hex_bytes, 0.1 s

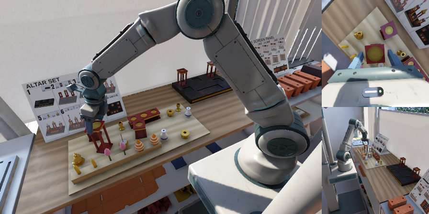R -290 423 471, -29 96 5, 17 0 99, 72. Base. Camera 587, -4 60 80, 100 6 0

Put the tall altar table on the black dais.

7FB8008188027FF7F8639800800800
